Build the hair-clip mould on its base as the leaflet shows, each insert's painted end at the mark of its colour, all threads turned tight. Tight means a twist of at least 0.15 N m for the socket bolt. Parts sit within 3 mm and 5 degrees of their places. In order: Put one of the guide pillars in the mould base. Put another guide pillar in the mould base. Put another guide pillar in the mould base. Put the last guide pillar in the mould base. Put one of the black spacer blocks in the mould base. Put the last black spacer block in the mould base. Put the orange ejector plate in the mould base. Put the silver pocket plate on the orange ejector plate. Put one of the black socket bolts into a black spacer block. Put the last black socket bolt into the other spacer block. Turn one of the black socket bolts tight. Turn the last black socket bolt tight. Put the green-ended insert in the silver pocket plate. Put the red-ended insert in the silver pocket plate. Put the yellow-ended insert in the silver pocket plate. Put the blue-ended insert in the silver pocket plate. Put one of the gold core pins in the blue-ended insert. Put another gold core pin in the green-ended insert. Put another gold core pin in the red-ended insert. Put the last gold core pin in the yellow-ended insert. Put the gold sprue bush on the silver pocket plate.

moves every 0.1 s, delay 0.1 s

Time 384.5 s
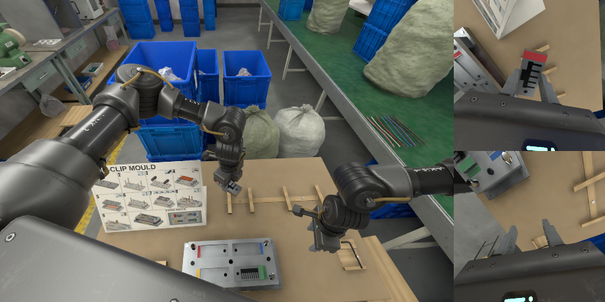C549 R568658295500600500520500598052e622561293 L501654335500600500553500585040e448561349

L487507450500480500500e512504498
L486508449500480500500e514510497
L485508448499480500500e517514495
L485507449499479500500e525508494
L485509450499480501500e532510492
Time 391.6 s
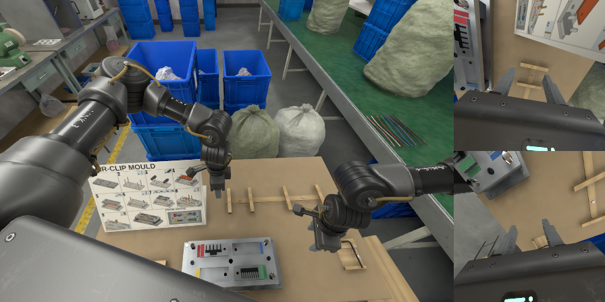C549 R568657295500600500520500598052e622561293 L492654343500600500495500600058e439554350

L492489557e494489501
L486491556e494489501
L480493553e494492500
L471496549e489495500
L463499545e485498500
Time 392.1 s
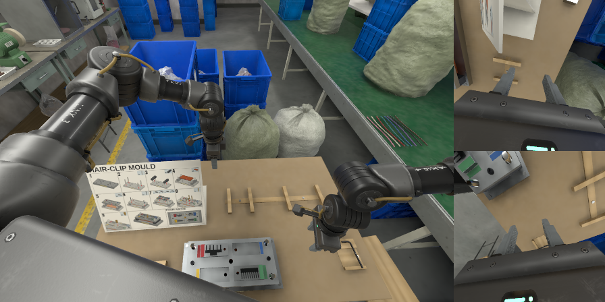C549 R568658295500600500520500598052e622561293 L485650372500600500495500600058e435550350

L455504536e479502499
L451508528500501500500e476504499
L448518519e474510498
L450526512e474515496
L451531506e473518494
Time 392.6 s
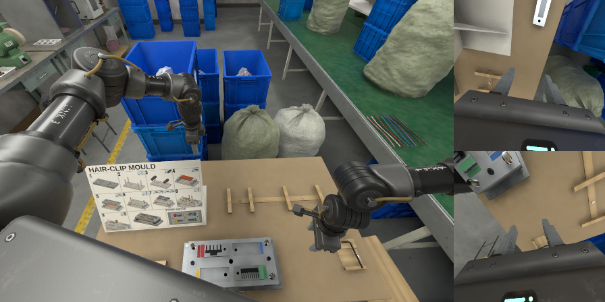C549 R568657295500600500520500598052e622561293 L461654387500600499496501600058e424554348

L451532503e474519494
L451533499e471523491
L452534497e472526490
L458539496
L468542497
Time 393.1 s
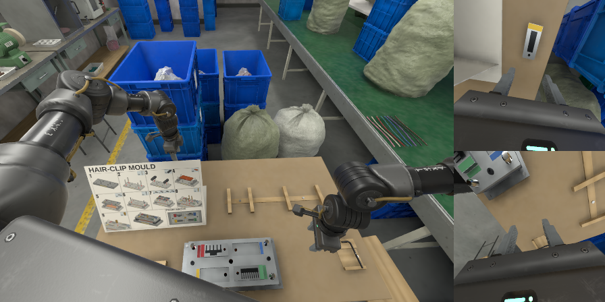C549 R568657295500600500520500598052e623561293 L436672388500600500496500600058e411566344

L481541498
L494533499
L500519500
hold
hold
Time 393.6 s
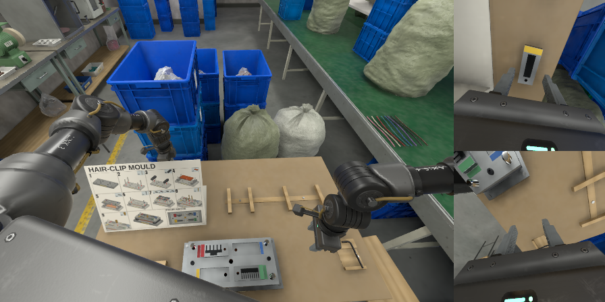C549 R568657294500600500520500598052e622561293 L428688387500600500496500600058e413577343

L500499499
hold
L500502500
L500512499
L499522498
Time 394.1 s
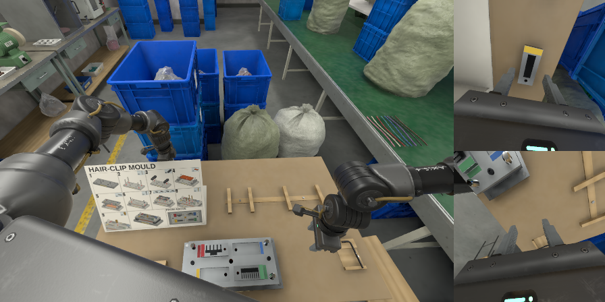C549 R568657295500600500520500598052e622561293 L429688387500600500496500600058e414578343

L499524498
L499520500
L500511500
hold
hold
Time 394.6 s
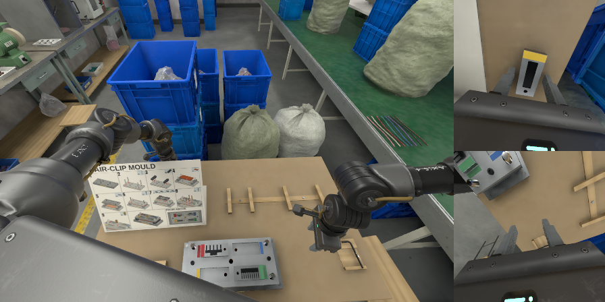C549 R568657295500600500520500598052e622561293 L428698386500600500496500600058e418585341

hold
L500500500500500500460
L500500500500500500460
L500500500500500500460
L500500500500500500460
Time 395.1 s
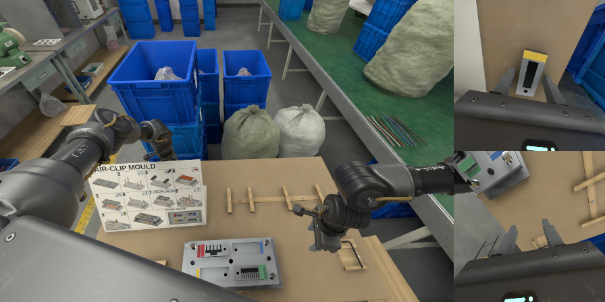C549 R568657295500600500520500598052e622561293 L428698386500600500496500600045e418585341

L500500500500500500460
hold
hold
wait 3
L500495500
L500489500
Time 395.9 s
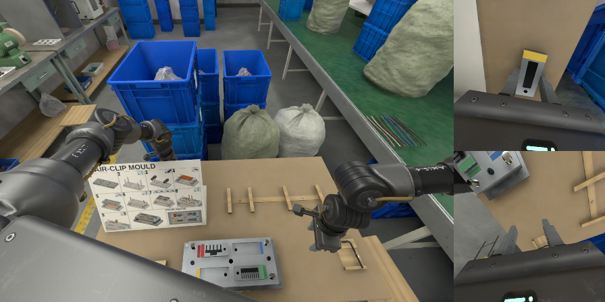C549 R568657295500600500520500598052e622561293 L428698386500600500496500600040e418585341

L500474500
L500460499
L500446499
L501441498
L502440498
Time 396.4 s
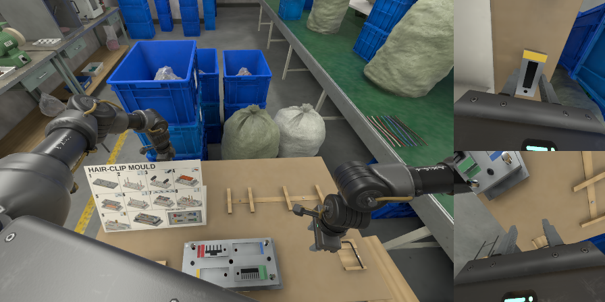C549 R568657294500600500520500598052e623561293 L428680386500600500496500600040e407569342

L503442496e481458497
L504441495
L505442492
L508443487
L513445481500501500500
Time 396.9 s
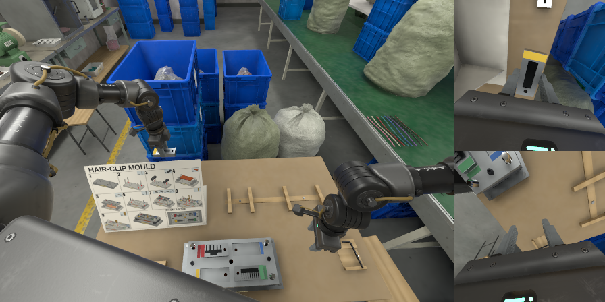C549 R568657294500600500520500598052e622561293 L430651383500600500496500600040e398550340

L516448475e489469492
L519452472500501500500e490473492
L523461466e492478493
L527473460500502500500e499479496
L530486454499502500500e506481500
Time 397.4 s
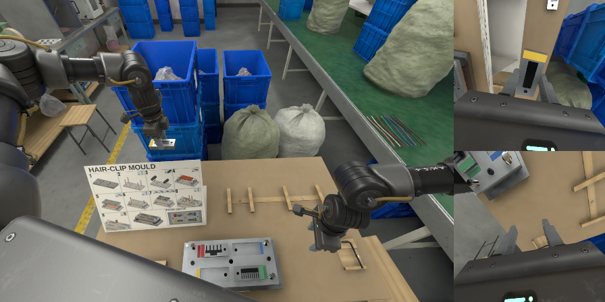C549 R568657295500600500520500598052e623561293 L439629370500600501498499600040e393537336

L532494452e512488504
L533499451499501500500e515495507
L533502451499502499500e521500509
L532509452499502499500e526504512
L530517455e531509515
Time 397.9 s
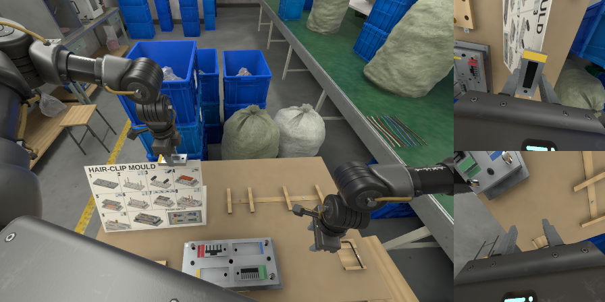C549 R568658294500600500520500598052e622561293 L456628346500600501501499600040e402535340

L528525456500501500500e537517517
L527529459500502500500e544522516
L527531459e548527515
L526530459499501500500e552529512
L526529460499501500500e553530510
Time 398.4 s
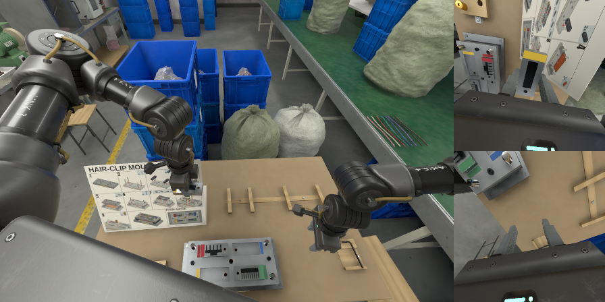C549 R568657294500600500520500598052e622561293 L470642324500600501503499600040e425547348

Re500499501 L526529461500502500500e554532505
L524528464e551533502
L519524469e542531498
L511513482e524517498
Le509505499
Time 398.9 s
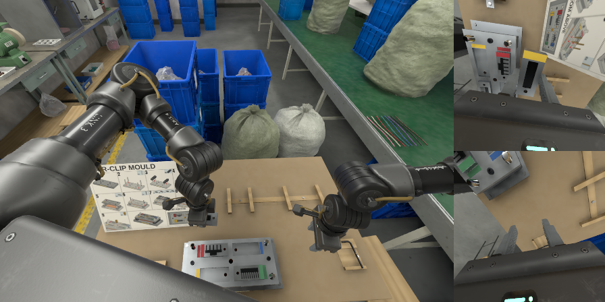C549 R568657295500600500520500598052e622561293 L482657307500600500505500600040e448563349

L500498500
hold
B500500501
B496500511
B489500529
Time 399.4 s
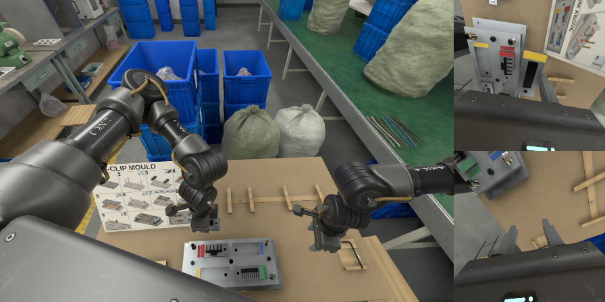C549 R568658294500600500520500598052e622561294 L482657306500600500505500600040e448563348

L498498499 B484499545
R496498498 L496498497500500499500 B483499549
B486499539
B492500520
hold
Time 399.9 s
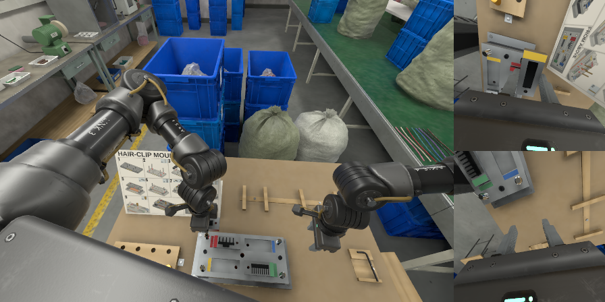C549 R569657295501600500520500598052e624561294 L483658306501600500505500600040e449563349

hold
L504499502
hold
R497498498
hold
